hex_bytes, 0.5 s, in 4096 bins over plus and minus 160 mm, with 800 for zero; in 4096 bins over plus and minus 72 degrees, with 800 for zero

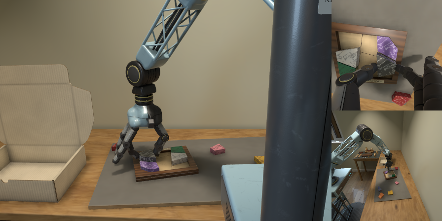R -91 478 956, -3 100 -1, -97 -3 -23, 44, tips 0 -35 176, 30 106 172, 0 32 178, -30 95 177. Base. Camera 544, -2 33 94, 100 5 0

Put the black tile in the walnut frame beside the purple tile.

80E80C874800800800CF0800800800800800800800800800800800800800800800
